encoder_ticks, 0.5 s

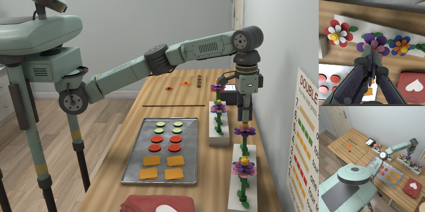R joints -19 111 87 49 76 105 134, 864 -83 1024, 1 -1 -100, 23 -97 1, 0. Torso joints 615. Base. Camera 867 -1030 1479, -26 88 -40, 96 25 -7
1832,3307,3039,2607,2910,3242,3574,0,615,0,0,2048

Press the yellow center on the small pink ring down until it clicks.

1704,3348,2968,2844,2841,3255,3438,40,615,0,0,2048
